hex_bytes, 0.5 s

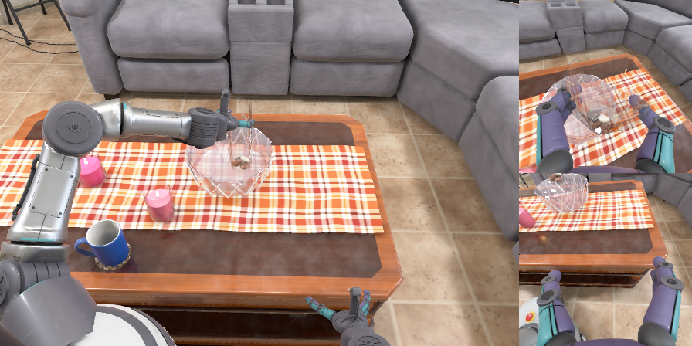R 151 677 322, -6 56 83, 100 0 7, 83, tips 0 -54 94, 8 53 94, -8 53 95. L -42 561 701, 37 50 78, 91 -1 -42, 50, tips 0 31 96, 8 -30 97, -8 -31 96. Camera 870, 1 73 69, 100 -1 0

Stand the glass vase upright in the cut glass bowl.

8008008008008008000008008008008008008008008008006F74F4C257D580381C941800800800800800800800800800
